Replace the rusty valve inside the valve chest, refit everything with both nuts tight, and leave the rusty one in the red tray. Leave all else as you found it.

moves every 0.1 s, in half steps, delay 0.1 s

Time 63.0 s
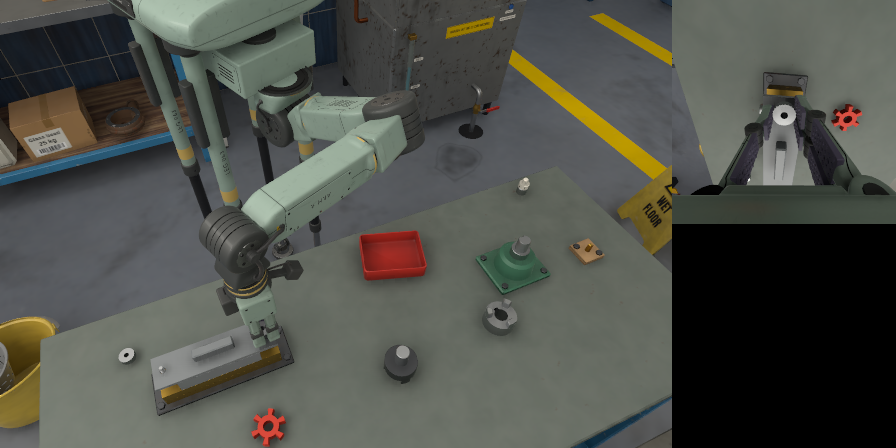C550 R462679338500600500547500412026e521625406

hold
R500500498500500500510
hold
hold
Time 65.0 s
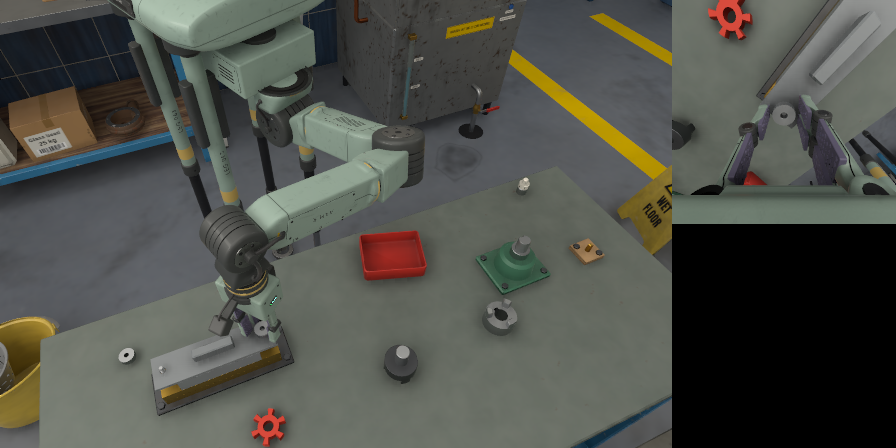C550 R462679338500600500418500558036e523639401

R500498500500616500500e498500498
R500500498500618500500e498494500
R500500500500618500500
R500500500500618500500e500500500
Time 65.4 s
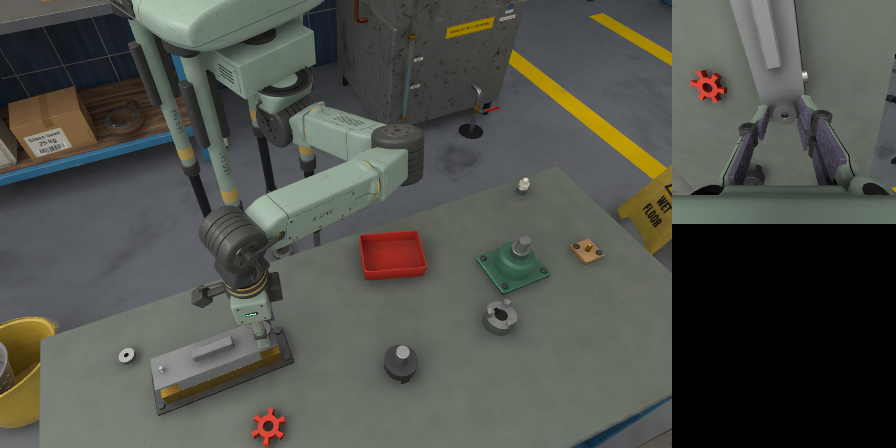C550 R462679337500600500493500600036e523639401

R500502500500618500500e498490502
R500500500500618500500
R500500500500620500500e500500500
R500500500500618500500e500496502
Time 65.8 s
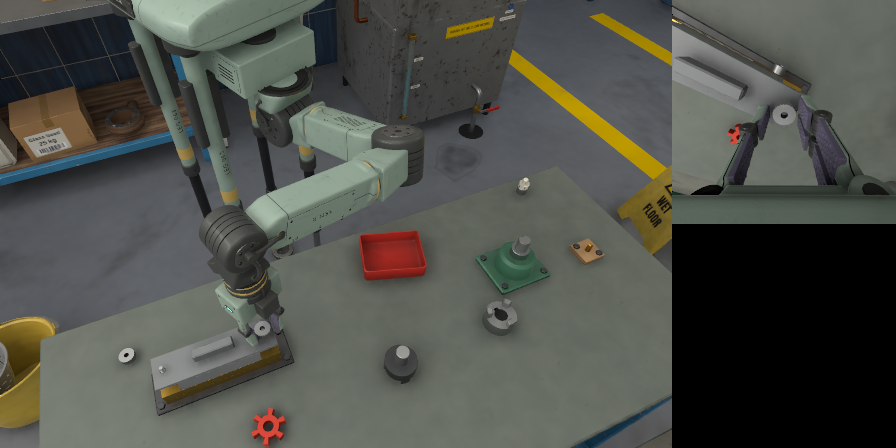C550 R462679337500600500573500568036e523639401

R500498500500618500500
R500500500500618500500e500504498
R500502500500620500500e500494502
R500500502500610500486
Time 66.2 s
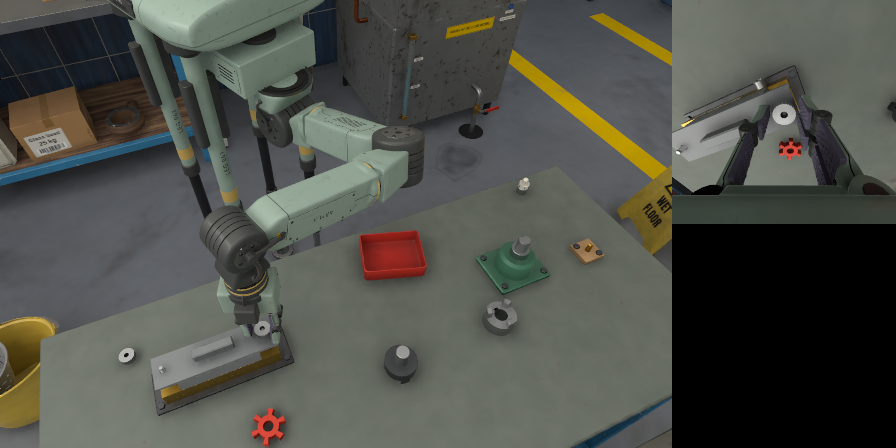C550 R462679337500600500599500487036e523639401

R500500500500570500500
hold
hold
hold
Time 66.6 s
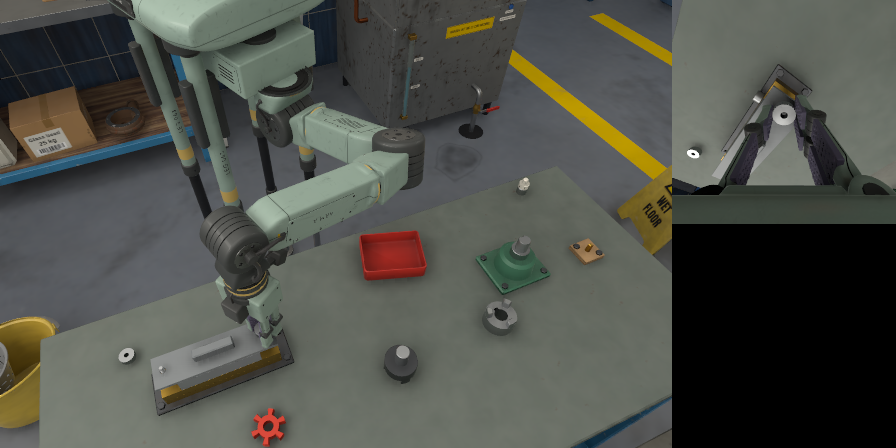C550 R462679337500600500585500447027e523640400

hold
R502500500500492500495
R502500500500454498500
R502498500500414498500
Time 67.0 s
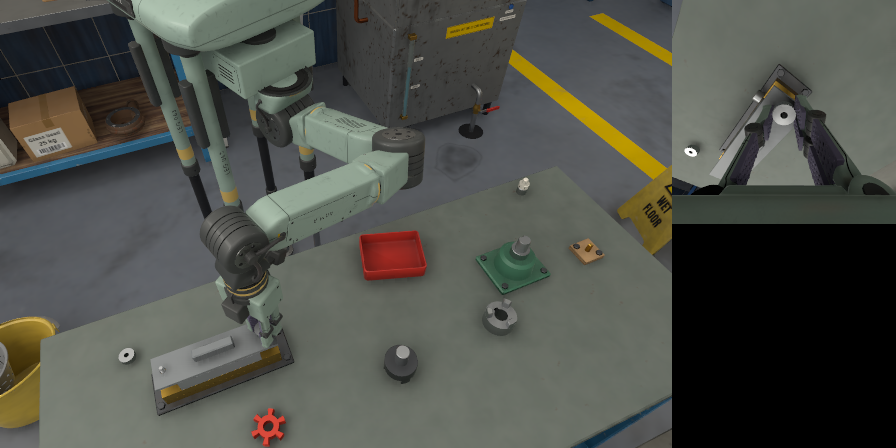C550 R462679337500600500588500453026e523640400

R502498500500394500500
R500498500500390500500
R500498500500388500500
R500498500500388500500
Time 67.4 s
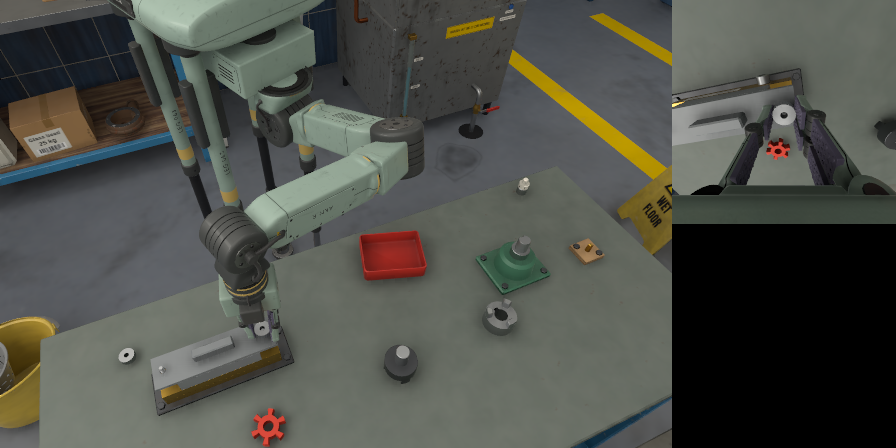C550 R462679337500600500596500530026e523636402

R500498500500390500500
R500498500500388500500
R500498500500392500500e496490502
R500498500500390500500
